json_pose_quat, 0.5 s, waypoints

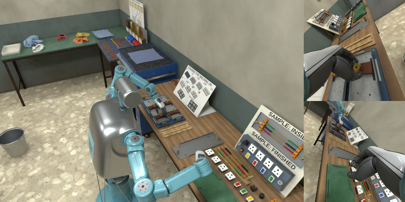R 392 -437 191, 15 21 -97, 55 79 26, 22, tips 15 29 124, 22 65 125, 4 65 125. L 451 203 66, 1 1 -100, -47 88 0, 31, tips 15 -24 124, 24 -69 125, 6 -70 125. Base. Camera -128 -1109 1198, 30 76 -57, 92 -39 -4
{"right": {"position": [0.392, -0.437, 0.191], "rotation": [0.041, 0.297, 0.946, 0.126], "gripper": 0.022, "thumb": [0.015, 0.029, 0.124], "index": [0.022, 0.065, 0.125], "middle": [0.004, 0.065, 0.125]}, "left": {"position": [0.451, 0.203, 0.066], "rotation": [0.005, -0.241, 0.971, 0.002], "gripper": 0.031, "thumb": [0.015, -0.024, 0.124], "index": [0.024, -0.069, 0.125], "middle": [0.006, -0.070, 0.125]}, "base": [0.000, 0.000, 0.000]}

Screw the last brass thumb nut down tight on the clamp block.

{"right": {"position": [0.391, -0.437, 0.192], "rotation": [0.041, 0.296, 0.946, 0.125], "index": [0.022, 0.066, 0.125]}, "left": {"position": [0.450, 0.203, 0.067], "rotation": [0.000, -0.579, 0.816, 0.001], "gripper": 0.030, "thumb": [0.016, -0.023, 0.124], "index": [0.024, -0.068, 0.125], "middle": [0.006, -0.069, 0.125]}}
